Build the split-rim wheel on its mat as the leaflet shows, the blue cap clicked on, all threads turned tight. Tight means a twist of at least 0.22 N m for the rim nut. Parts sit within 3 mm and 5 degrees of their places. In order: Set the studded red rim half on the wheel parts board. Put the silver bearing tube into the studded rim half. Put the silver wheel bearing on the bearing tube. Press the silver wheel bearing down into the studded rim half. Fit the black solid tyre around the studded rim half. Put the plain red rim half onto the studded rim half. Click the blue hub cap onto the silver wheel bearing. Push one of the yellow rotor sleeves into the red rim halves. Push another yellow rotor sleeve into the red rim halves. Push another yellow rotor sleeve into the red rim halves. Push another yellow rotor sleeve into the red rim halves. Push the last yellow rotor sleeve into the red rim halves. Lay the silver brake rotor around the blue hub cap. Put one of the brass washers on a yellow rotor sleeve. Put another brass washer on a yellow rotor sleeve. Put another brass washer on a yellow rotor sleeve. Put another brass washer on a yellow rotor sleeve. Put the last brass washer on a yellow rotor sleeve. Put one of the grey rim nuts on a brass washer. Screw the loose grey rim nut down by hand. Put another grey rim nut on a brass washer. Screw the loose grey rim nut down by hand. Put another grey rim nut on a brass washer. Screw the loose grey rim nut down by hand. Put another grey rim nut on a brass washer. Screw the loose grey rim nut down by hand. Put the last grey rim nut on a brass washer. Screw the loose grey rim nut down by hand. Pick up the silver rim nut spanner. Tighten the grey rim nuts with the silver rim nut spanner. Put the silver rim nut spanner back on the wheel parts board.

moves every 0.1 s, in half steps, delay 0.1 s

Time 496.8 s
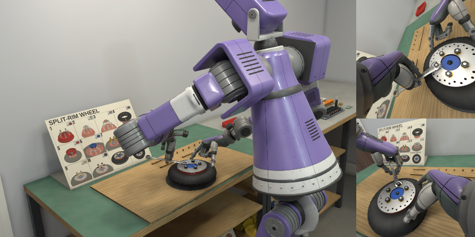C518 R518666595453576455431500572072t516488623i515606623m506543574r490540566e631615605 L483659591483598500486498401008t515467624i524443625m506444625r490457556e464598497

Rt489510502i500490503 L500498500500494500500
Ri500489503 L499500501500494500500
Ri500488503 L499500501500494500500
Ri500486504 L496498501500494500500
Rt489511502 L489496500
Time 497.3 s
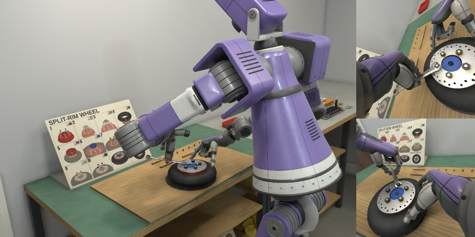C518 R518666596453576455431500572072t515487623i515605624m506543574r490540566e631615605 L483659590483598500491498400008t515466624i524443625m506443625r490457556e464599496

L480494496
Rt489512502i500487503 L479486492500496500500
L484480485500492500500
L501486469500482500500t500479492
L522498453500474500500
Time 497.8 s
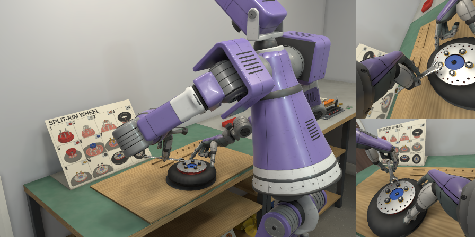C518 R517666596453576455431500572071t515487623i516604624m506543574r490540566e631615605 L480656586483599499498498400008t515465624i524443625m506441626r490457556e463598492

L532500443500466500500m499509496e511518465
L532500440499464501500e513518469
Rt491512502i499487503 L531500445499468501500e514518474
L527502453500472500500
Ri498487503 L520506468500480500500
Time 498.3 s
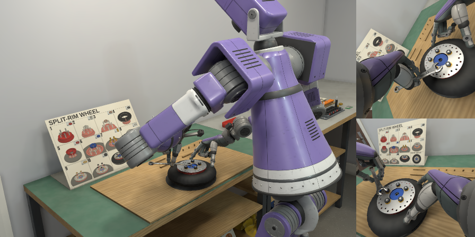C518 R518666596453576454430500572071t515487623i516604624m506543574r490540566e631615606 L489656572484599494527499404008t514465624i524443625m506441626r490457556e467603484

L512510483500488500500
L507508493
hold
Lt504480493m500510495
Rt491513502
